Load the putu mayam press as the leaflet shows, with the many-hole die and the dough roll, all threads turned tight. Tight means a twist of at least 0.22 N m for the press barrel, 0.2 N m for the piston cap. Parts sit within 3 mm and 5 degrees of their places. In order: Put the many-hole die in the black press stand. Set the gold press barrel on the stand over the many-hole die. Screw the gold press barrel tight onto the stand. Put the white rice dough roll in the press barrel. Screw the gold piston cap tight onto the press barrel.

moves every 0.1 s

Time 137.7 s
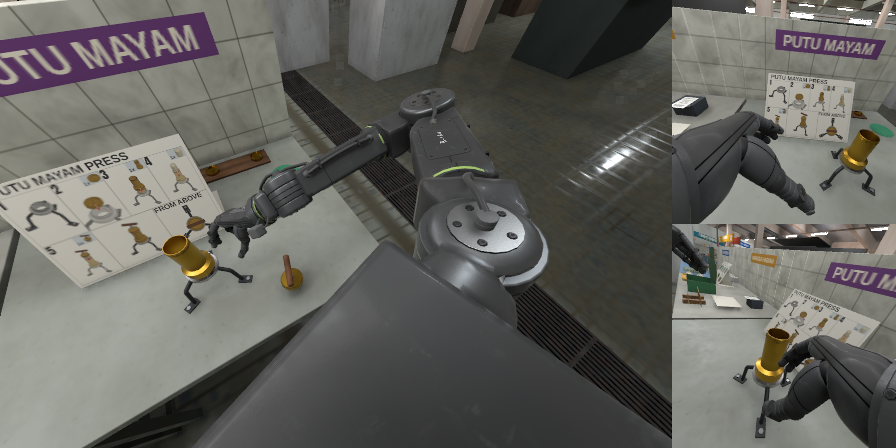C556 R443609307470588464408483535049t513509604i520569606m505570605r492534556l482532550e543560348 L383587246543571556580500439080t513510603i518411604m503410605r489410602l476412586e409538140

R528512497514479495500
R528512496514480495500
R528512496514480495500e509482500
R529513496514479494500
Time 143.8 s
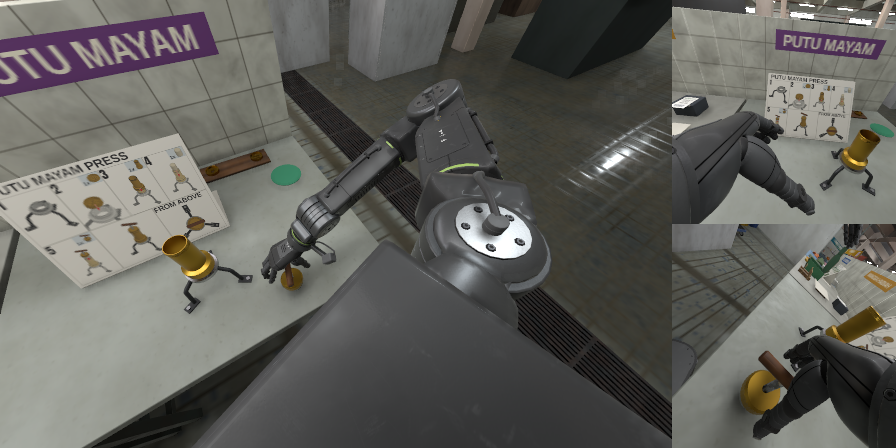C556 R470638305500600500408500462081t513489603i518587605m503590605r489590602l477585587e548557347 L383587246543571556580500439080t513510603i518411604m503410605r489410602l476412586e409538140

R501533500
R501526500
R501517500
hold
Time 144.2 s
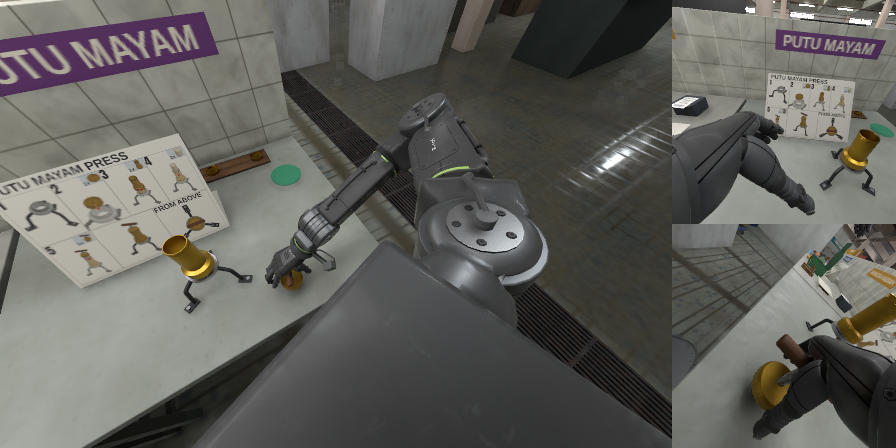C556 R470646305500600500408500461081t513489603i518587605m503590605r489590602l477585587e546563347 L383587246543571556580500439080t513510603i518411604m503410605r489410602l476412586e409538140

hold
hold
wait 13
Rt500510501i500495500m500494500r500493500l500494503
Rt500516501i500489500m500488500r500488500l500490504
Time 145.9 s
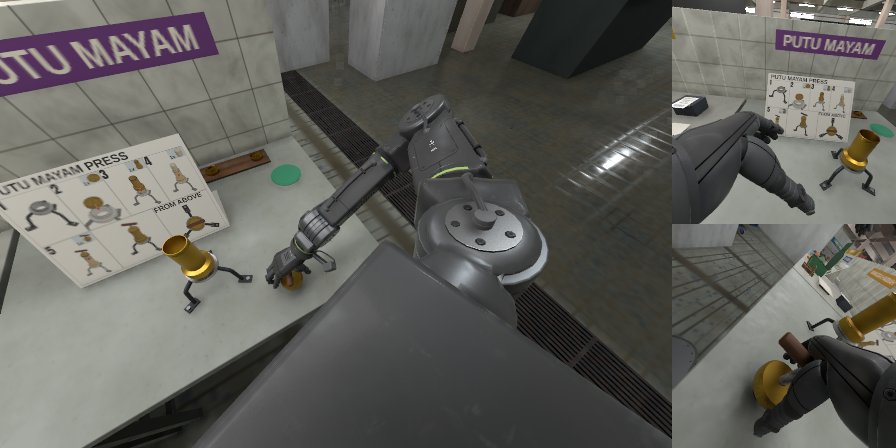C556 R470646305500600500408500462079t513494604i518584606m503587605r489586602l477582589e546563347 L383587246543571556580500439080t513510603i518411604m503410605r489410602l476412586e409538140

Rt500516501i500489500m500488500r500487500l500489504
Rt500513500m500488500r500487500l500490502
Rt500506500i500493499m500488500r500489500l500493501
Ri500499500m500499500r500496500l500499500
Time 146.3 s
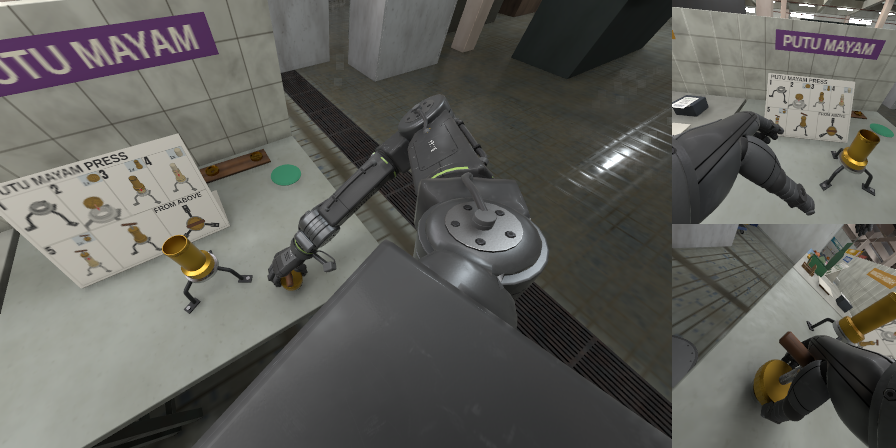C556 R470646305500600500408500462055t513506604i518574605m503573605r489570602l477570592e545563347 L383587246543571556580500439080t513510603i518411604m503410605r489410602l476412586e409538140

Rt501516499i500494500m500501500l500503500
Rt502530495i500488500m500497500l500503500
Rt503538491i499482499m500492499
Rt503534491i499480499m500491499
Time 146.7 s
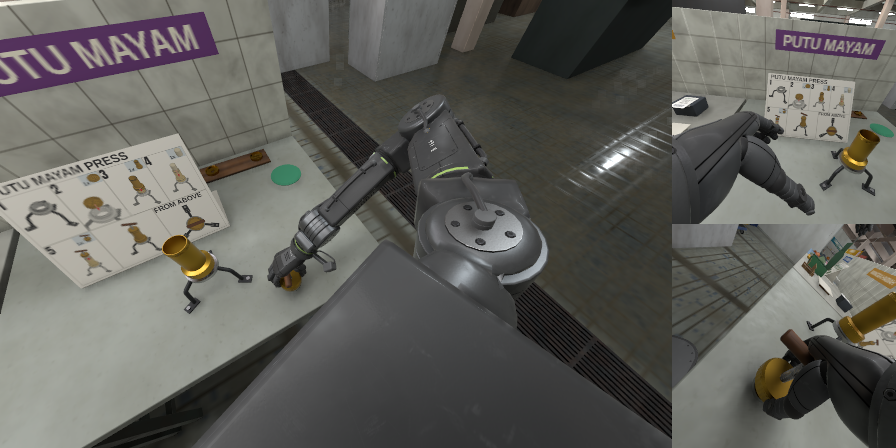C556 R470646305500600500408500462052t513511605i518576605m503575605r489571602l477573592e546564347 L383587246543571556580500439080t513510603i518411604m503410605r489410602l476412586e409538140

R500494499500501500500t503534490i499475497m500487498r500497500l500497500
R499485499500504500500
R494474500500508500500
R488464500500514500500m501487498
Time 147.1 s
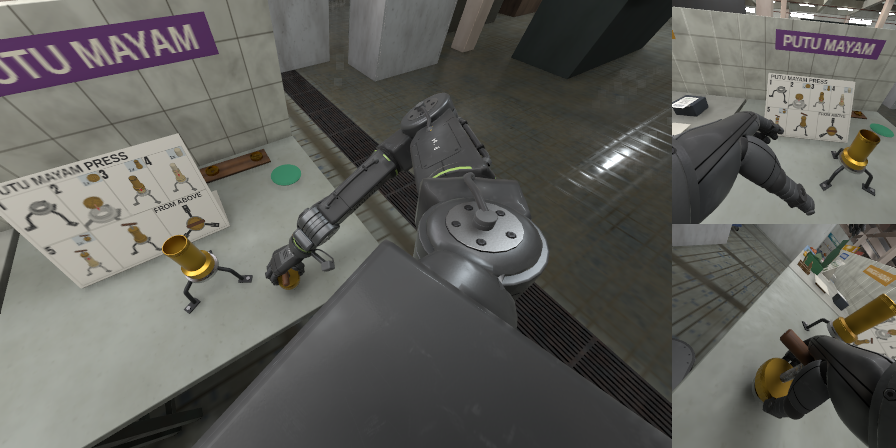C556 R469642305500600500406500466052t513511605i518575605m503575605r489569602l477570592e547563347 L383587246543571556580500439080t513510603i518411604m503410605r489410602l476412586e409538140

R481456500500518500500t502532491i499477497m501488498
R475451500500521500500t502530492i499478498m501489498
R471448501500523501500t501528493i499480498
R469448501500524501500t501526494i500483499m501491499
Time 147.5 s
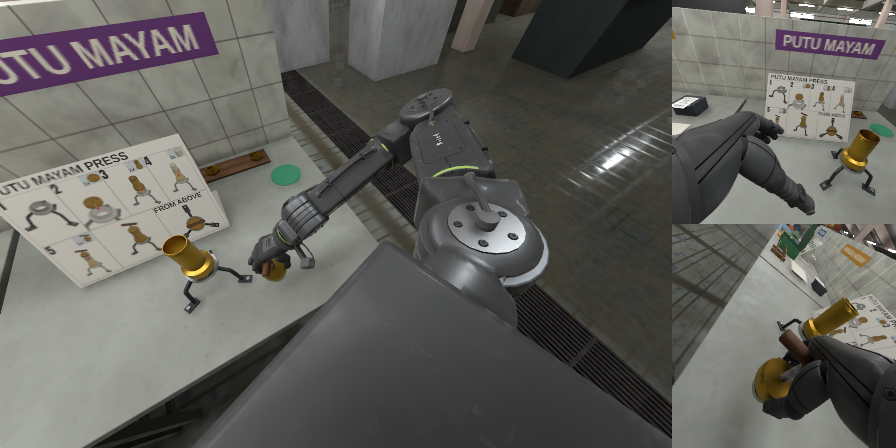C556 R461628305500600500401500488052t513510605i517575605m503574605r489569602l477570592e545561348 L383587246543571556580500439080t513510603i518411604m503410605r489410602l476412586e409538140

R467448501500524501500t501525495i500482499e466487504
R466449501500525500500t501524495i500483499e460482505
R465450501500525500500i499483499m500492499
R464451501501525500500t502525495
